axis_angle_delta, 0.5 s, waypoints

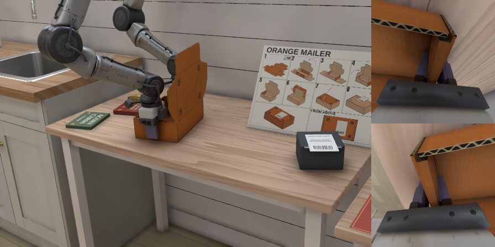R 97 -190 810, 0 1 -100, 15 99 0, 20. L 134 58 809, 0 0 -100, 15 99 0, 20. Base. Camera 572 -1533 1395, -24 90 -36, 97 24 -6

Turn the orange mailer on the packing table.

right position: 7.3 4.7 0.0; rotation: 0.00 -0.01 1.00 17.1; gripper: 2.0
left position: 0.1 4.9 0.0; rotation: -0.01 0.00 1.00 16.8; gripper: 2.0
base: 0.0 0.0 0.0
